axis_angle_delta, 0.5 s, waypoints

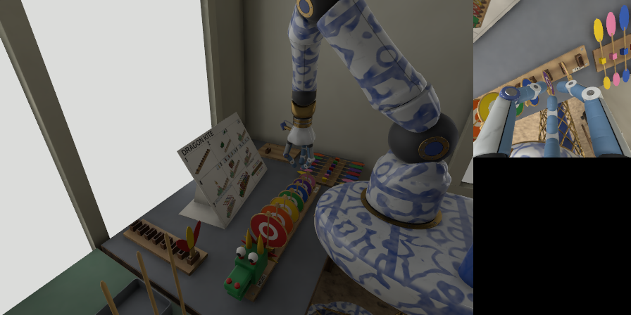R 356 -175 159, -1 -6 -100, -82 -56 4, 20, tips 0 -18 146, 15 9 146, -15 9 146. Base. Camera 114 580 592, 50 -73 -46, -84 -54 -4

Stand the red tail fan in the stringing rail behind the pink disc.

position: 6.5 17.8 1.9; rotation: 0.14 0.00 0.99 12.2; gripper: 2.1; thumb: 0.0 -0.1 0.0; index: 0.0 0.0 0.0; middle: -0.1 0.1 0.0
